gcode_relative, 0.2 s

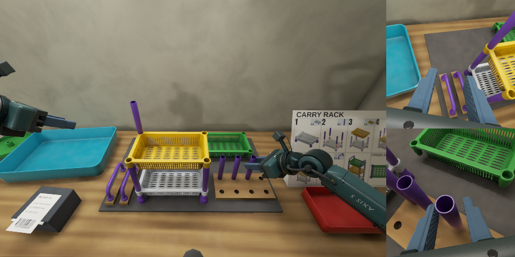R 529 -216 892, 58 49 -65, 64 -77 0, 34. L 476 343 1108, 67 -31 -68, -42 -91 0, 37. Base. Head 0 36. Camera 117 0 1352, 81 0 -59, 0 -100 0

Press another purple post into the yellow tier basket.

T1 G91 G1 X0.0 Y0.0 Z0.0 A0.0 B0.0 C0.0 S9.7
